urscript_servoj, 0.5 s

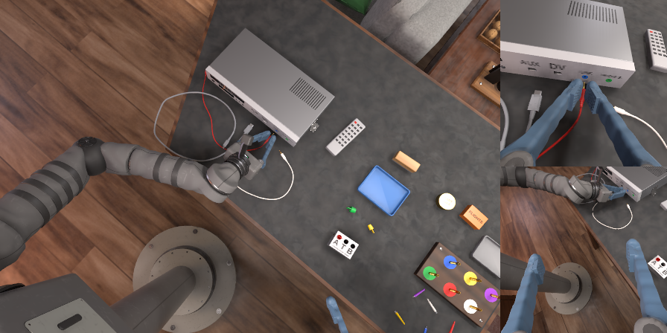R joints 15 58 23 134 -105 117 -51, 353 -258 333, 22 72 -66, 92 -38 -11, 124. L joints 44 21 -69 97 21 -86 -84, 662 54 42, 83 -1 -56, -1 -100 1, 5. Camera 427 -65 947, 14 11 -98, 65 -76 1
servoj([0.2658, 1.0053, 0.4007, 2.3317, -1.8326, 2.0352, -0.8829]) # right
rq_move(0) # right
servoj([0.7721, 0.3740, -1.1976, 1.6887, 0.3704, -1.4965, -1.4624]) # left
rq_move(246) # left

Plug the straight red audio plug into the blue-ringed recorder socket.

servoj([0.2648, 1.0044, 0.4016, 2.3313, -1.8324, 2.0352, -0.8836]) # right
servoj([0.7760, 0.3559, -1.1923, 1.6680, 0.3762, -1.5155, -1.4584]) # left
rq_move(255) # left
